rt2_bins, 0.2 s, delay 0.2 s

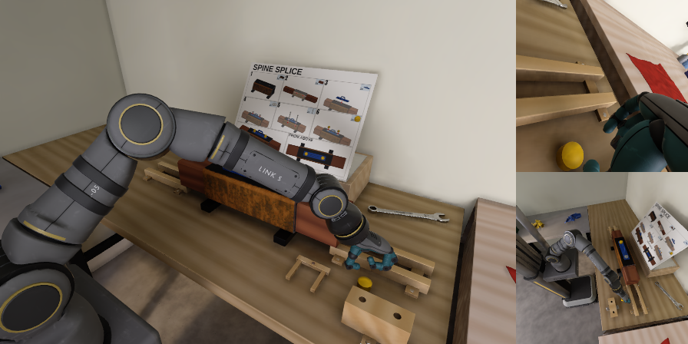R 502 -350 872, 0 0 -100, 52 -86 0, 22, tips 13 15 90, 13 63 92, 6 36 63. Base. Camera 18 -418 1348, 72 50 -48, 57 -82 -2

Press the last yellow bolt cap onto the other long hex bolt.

0 128 128 128 128 128 128 185 128 128 128 128 128 128 128 128 128 128 128 128
